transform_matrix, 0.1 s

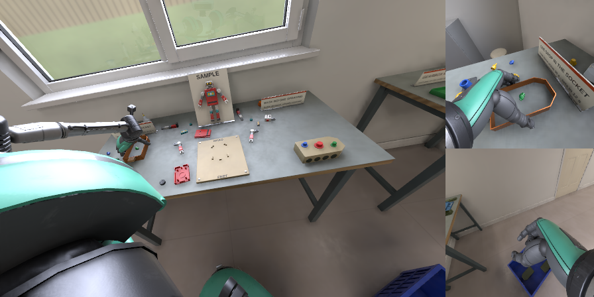R 526 -469 194, 69 4 -72, 5 -100 0, 16, tips 15 25 124, 15 69 126, 7 43 74, -10 40 66, -21 39 60. L 263 780 26, 31 34 -89, 74 -68 0, 96, tips 15 12 123, 21 -104 125, 4 -106 125, -12 -107 122, -28 -105 102. Base. Head 40 34. Camera 164 57 463, 49 53 -69, 63 -76 -14
right matrix: 0.723 0.052 0.689 0.526 0.036 -0.999 0.038 -0.469 0.690 -0.003 -0.724 0.194; gripper: 0.016; thumb: 0.015 0.025 0.124; index: 0.015 0.069 0.126; middle: 0.007 0.043 0.074; ring: -0.010 0.040 0.066; little: -0.021 0.039 0.060
left matrix: 0.603 0.735 0.310 0.263 0.652 -0.678 0.340 0.780 0.460 -0.003 -0.888 0.026; gripper: 0.096; thumb: 0.015 0.012 0.123; index: 0.021 -0.104 0.125; middle: 0.004 -0.106 0.125; ring: -0.012 -0.107 0.122; little: -0.028 -0.105 0.102
base: 0.000 0.000 0.000
head: 0.700 0.600

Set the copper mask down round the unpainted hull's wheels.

right matrix: 0.723 0.052 0.689 0.526 0.036 -0.999 0.038 -0.469 0.690 -0.003 -0.724 0.193; index: 0.015 0.068 0.126; little: -0.022 0.039 0.059
left matrix: 0.602 0.736 0.310 0.264 0.652 -0.677 0.340 0.780 0.460 -0.002 -0.888 0.026; gripper: 0.079; thumb: 0.015 -0.003 0.124; index: 0.021 -0.094 0.125; middle: 0.004 -0.096 0.125; ring: -0.012 -0.096 0.122; little: -0.028 -0.098 0.106
